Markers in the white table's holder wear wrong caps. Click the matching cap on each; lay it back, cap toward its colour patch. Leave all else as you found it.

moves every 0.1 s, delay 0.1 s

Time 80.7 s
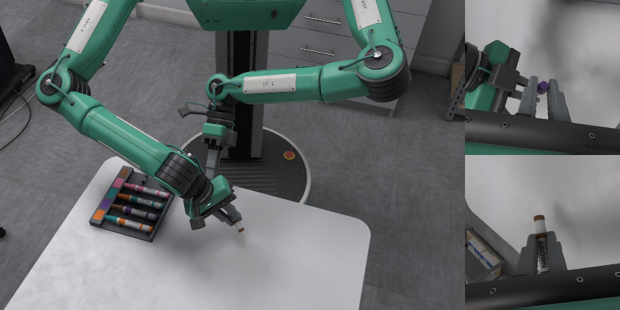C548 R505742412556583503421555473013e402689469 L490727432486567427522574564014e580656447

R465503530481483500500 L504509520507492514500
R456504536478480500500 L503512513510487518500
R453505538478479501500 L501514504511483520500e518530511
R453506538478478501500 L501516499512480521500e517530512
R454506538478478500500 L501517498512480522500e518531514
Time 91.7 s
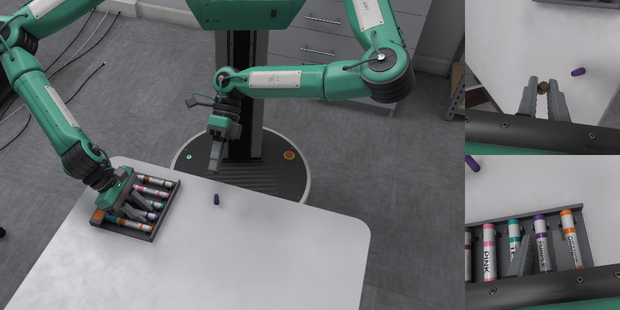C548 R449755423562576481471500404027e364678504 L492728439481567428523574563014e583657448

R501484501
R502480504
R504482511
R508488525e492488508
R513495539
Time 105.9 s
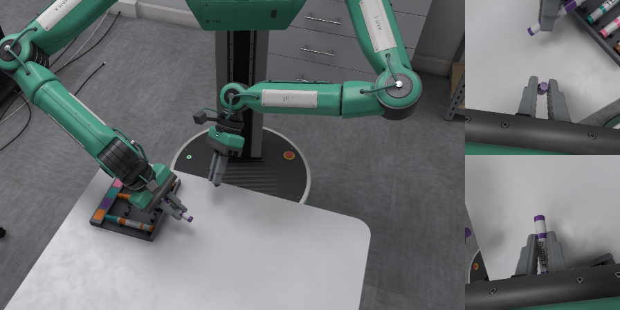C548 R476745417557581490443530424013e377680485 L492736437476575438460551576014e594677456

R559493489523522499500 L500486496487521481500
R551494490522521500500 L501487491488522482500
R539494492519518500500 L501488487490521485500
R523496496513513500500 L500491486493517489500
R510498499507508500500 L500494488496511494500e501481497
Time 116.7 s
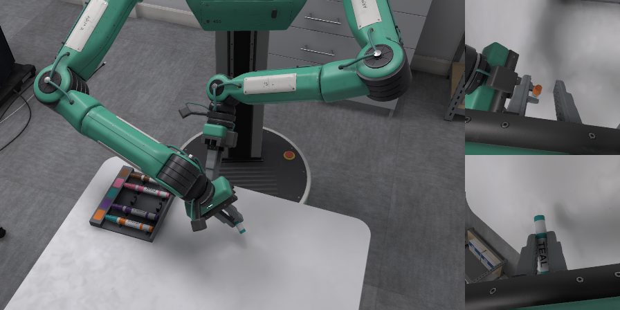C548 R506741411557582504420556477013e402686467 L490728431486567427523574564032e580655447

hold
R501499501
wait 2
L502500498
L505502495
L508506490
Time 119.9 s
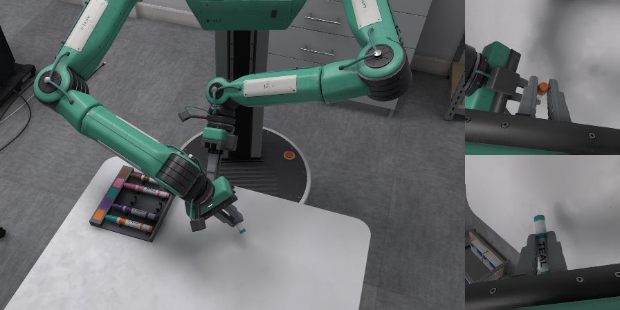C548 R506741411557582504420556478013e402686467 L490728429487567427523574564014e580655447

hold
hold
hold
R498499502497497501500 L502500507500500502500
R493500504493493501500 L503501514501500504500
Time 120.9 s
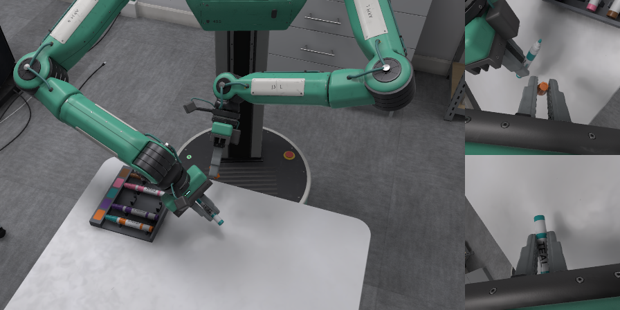C548 R489743418556582494432542440013e388685477 L491732438481571432496568573014e586664450

R444506523478478501500 L501515498511480522500e518531514
R445506523478479500500 L501515498512481522500
R447506522478479500500 L501515498512481522500
R456509518482482501500 L502516498512481521500
R468511514486487501500 L502516498511481521500
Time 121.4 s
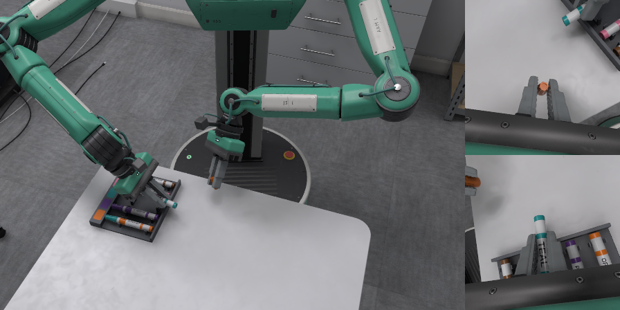C548 R458748429560578483462509408013e365676501 L491741436475576441445539574014e595682458

R483514508492493500500 L502517498511481521500e514528521
R494515503497497500500 L503518498511482520500e512526521
R500511500 L502518499508486515500e509522518
R501506501500500501514 L502518500505491510500e505517514
R501502501 L501514500502496505500
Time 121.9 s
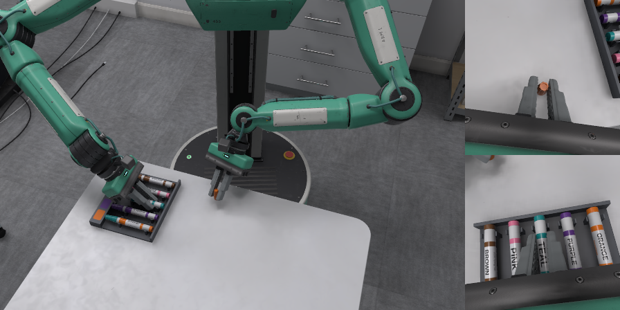C548 R452755431562576481471500404014e362676508 L492752435467577445417503555014e602696469

R501500501 L500511501501499502500
L500506501
R501498501 L501503501
R501491501
R500484500e497491499
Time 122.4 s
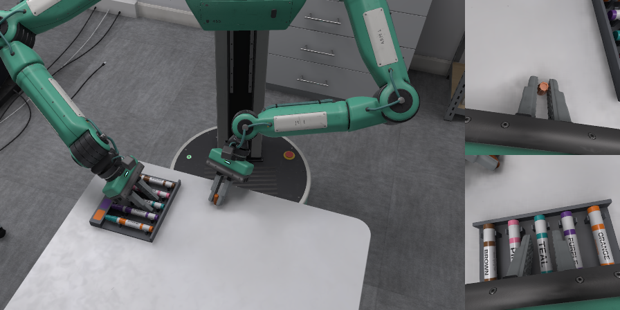C548 R452755432561577481471500404027e362676507 L492756435465576446416500554014e603700472

R499481497
R498482491
R494489477
R490495465
R490498465
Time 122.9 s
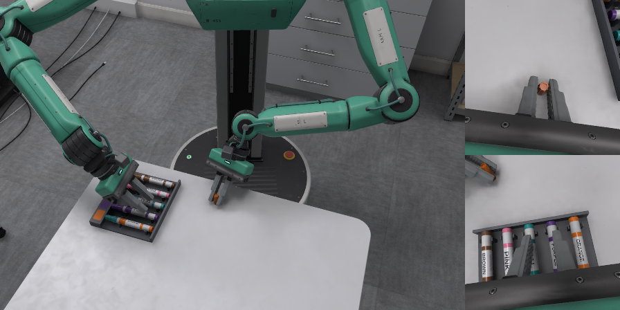C548 R449747424561577481471500404027e362673506 L492756435465576445416500554014e603700472

R492499473
R496499486
R499499496
hold
hold
R501504501 L501500501
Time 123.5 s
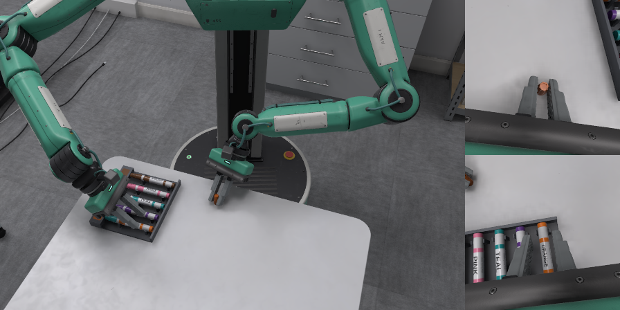C548 R446747414561577481471500404027e365675500 L492756435465576446416500554014e603700472

R501509501
R500515501
R500517500
R501512500
R501505501500500500473 L501500501500500500518
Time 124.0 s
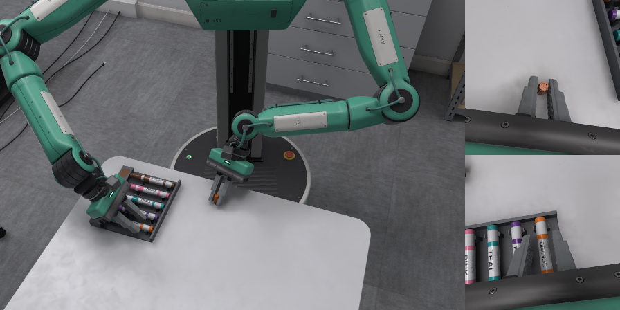C548 R446753414561577481471500404027e367678500 L492756435465576446416500554014e603700472

hold
hold
hold
R501498501 L500497501
R501494501 L501492501
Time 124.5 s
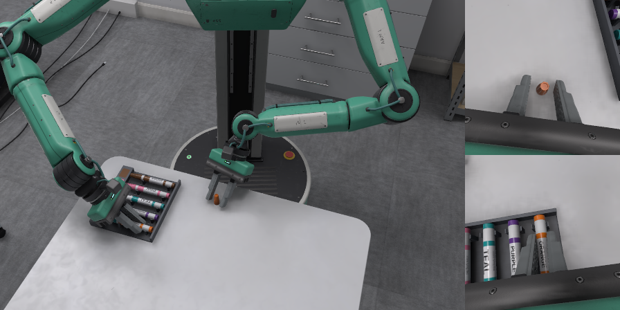C548 R446755414562577481471500404013e367679500 L492756435465577446416500554032e603700472

R501488501 L501486501
R502482501500501500500 L501478501499501498500
R506480500502502500500 L501473501497504496500e498484487
R519485499507506500500 L500476501494509491500
R535491498512511500500 L500481502491513485500
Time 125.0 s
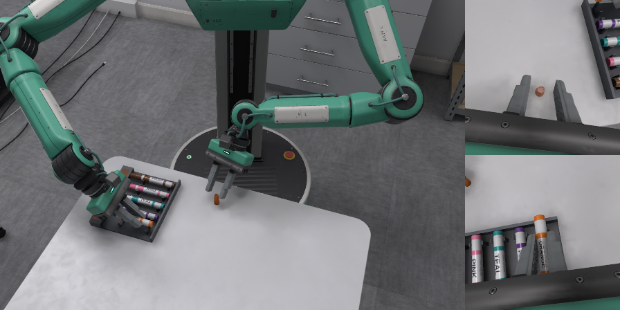C548 R448748414561577482468502405013e366676500 L492746435466576445418505557032e603696469

R549494497517517500500e521504469 L499484503490517481500
R558493498521520499500e528505462 L499485503489519479500
R562492498523521499500 L500485503488520479500
R561493497523522500500 L500486504488519479500
R561493497523522500500 L500486503488519479500e481468482
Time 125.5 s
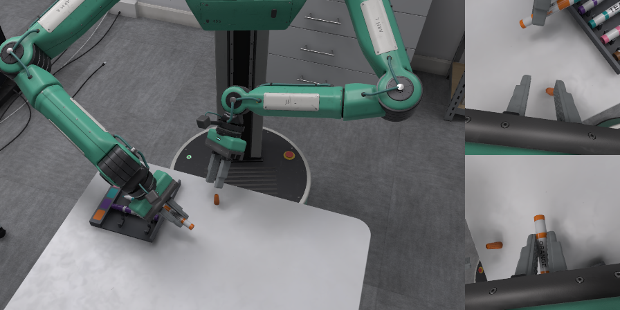C548 R477744412557582491440534428013e378679484 L492738436475576439451544575032e597682458

R560493497522522499500 L499486502488519478500
R554493497521521499500 L499486498489519478500
R544494498519518500500 L499486495489518478500
R527496500514513500500 L499487490489516479500
R513498501508508500500 L497489488490514481500
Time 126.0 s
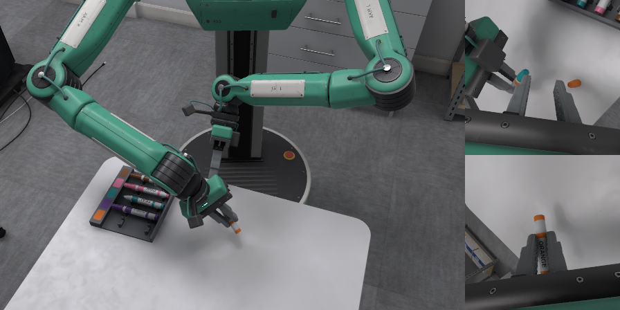C548 R505742411556583503421554471013e399683467 L491731435483570431502570571032e586664450

L497492489493509486500e485478494
L499494492496504492500e490487497
R500499500500500500500 L500497496e496495499
L501499499
R501499501
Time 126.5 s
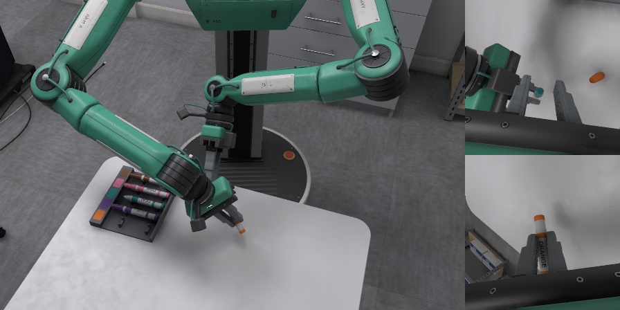C548 R506741411556583504420555478013e402684466 L490728430487567427523574563032e579655447

hold
hold
L502500499
L505502495
L509506490
L511508487500501500500
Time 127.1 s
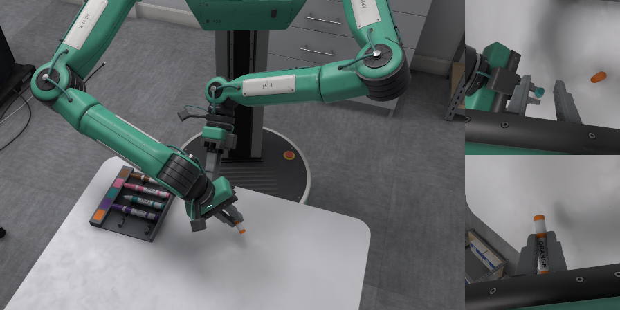C548 R506741411556583504420555478013e402684466 L490728429487567427523574563032e580655447

L510508488
L509506490
L506503494
L502501498
hold
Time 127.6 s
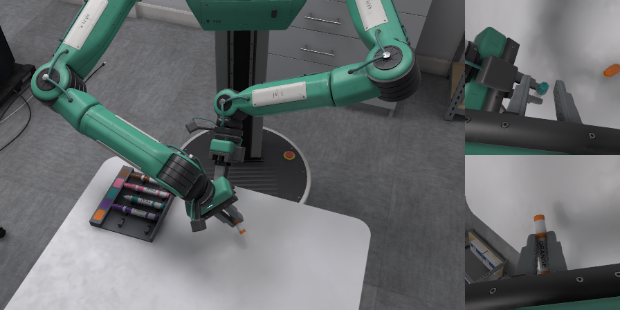C548 R506741411556583504420555478013e402684466 L495732423486567427523574563032e585656448

hold
L501499501500500500468
hold
hold
hold
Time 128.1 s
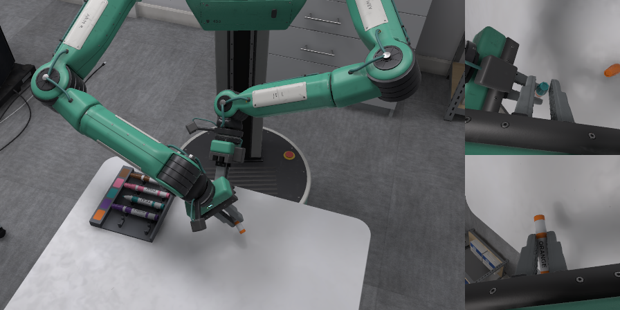C548 R506741411556583504420555478013e402683466 L495732422486567427523574563014e585656448

hold
L499497504
L497495507
L493493510
L491491514e490498499
L492491515e491495498
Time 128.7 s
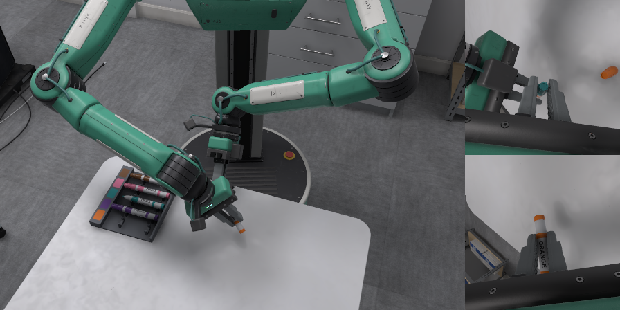C548 R506741411556583504420555478013e402683466 L493731425486567427523574563014e584656448

L493492512
L494493509
L497495507
L499497504
hold
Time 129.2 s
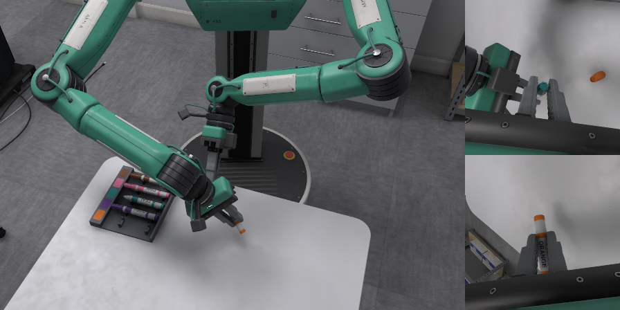C548 R506741411556583504420555478013e402684466 L490728430486567427523574563014e580655447

hold
R497500501497497500500 L502500507500500501500
R490500502493493500500 L504500514500501502500
R475502503487488500500 L505500519500502502500
R460503504481483500500 L505500521501503502500
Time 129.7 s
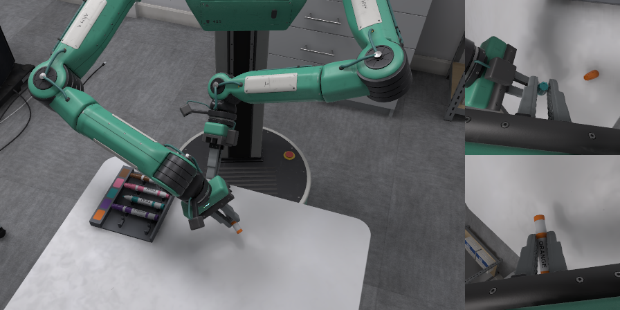C548 R503742411556583502422554468013e400683467 L491728433484567427523574563014e580655447

R447505505478480500500 L503500515
R442505505478479501500 L501500507
R440506505478479501500
R440506505477478501500
R441506505477478501500
